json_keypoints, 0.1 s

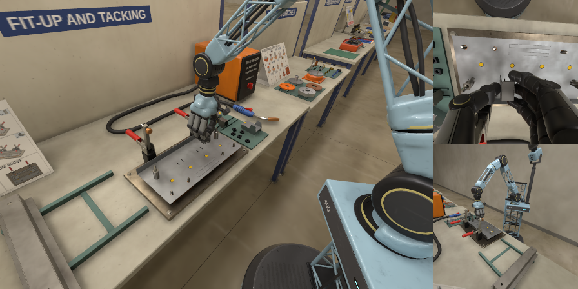R 560 -370 937, 3 5 -100, 58 82 6, 22, tips 0 -21 175, 30 14 176, 0 24 179, -30 14 177. Base. Camera 472 284 1433, 4 -77 -64, -99 -10 5
{"arm": {"points": [557.0, -376.0, 1056.9, 548.1, -387.3, 936.0, 572.3, -352.9, 938.3], "thumb": [0.0, -21.1, 175.2], "index": [30.3, 13.6, 176.4], "middle": [0.0, 24.3, 179.1], "ring": [-30.3, 14.5, 176.8]}, "base": [0.0, 0.0, 0.000]}

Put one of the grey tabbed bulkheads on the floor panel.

{"arm": {"points": [576.2, -373.8, 1024.5, 572.0, -378.6, 903.9, 587.7, -356.4, 905.6], "thumb": [0.0, -6.8, 169.5], "index": [30.3, 12.5, 176.1], "middle": [0.0, 6.7, 172.6], "ring": [-30.3, 12.2, 175.7]}}
